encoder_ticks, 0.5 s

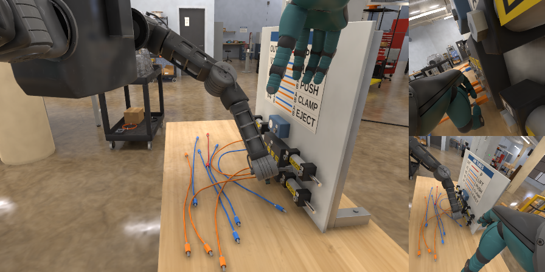R joints 107 62 -94 95 -53 75 148, 512 -244 513, -17 7 -98, 39 92 0, 96, tips 15 -12 123, 21 106 124, 4 106 125, -13 107 122. L joints 62 10 -123 50 -123 95 -8, 518 288 27, 17 39 -90, 29 -90 -34, 9, tips 16 -30 106, 18 -64 108, 7 -44 65, -10 -41 58. Torso joints 570. Base. Camera 478 -629 575, -22 90 -38, 97 24 0
3266,2756,979,3125,1446,2896,3733,96,15,-12,123,21,106,124,4,106,125,-13,107,122,2753,2161,650,2620,652,3135,1958,9,16,-30,106,18,-64,108,7,-44,65,-10,-41,58,570,0,0,2048

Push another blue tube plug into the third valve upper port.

3266,2756,979,3125,1446,2896,3733,96,15,-12,123,21,106,124,4,106,125,-13,107,122,2830,2248,645,2906,640,3208,2057,8,17,-30,106,18,-64,108,6,-44,74,-10,-40,65,570,0,0,2048
